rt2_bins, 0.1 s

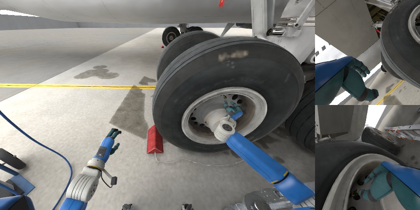R 652 -434 683, 98 -3 21, 0 -99 -17, 12, tips 15 28 124, 16 67 125, 6 43 74. L 470 206 583, 81 -13 -58, -57 9 -82, 49, tips 15 -15 124, 21 -79 125, 4 -80 125. Base. Head 0 37. Camera 138 -1 1057, 80 0 -60, 0 -100 0

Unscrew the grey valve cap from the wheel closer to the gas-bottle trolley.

0 135 129 129 128 128 128 222 128 126 128 128 129 128 128 128 128 128 128 128 128 128 128 123 128 128 128 128 128 128 128 128 128 128 128 128 128 128
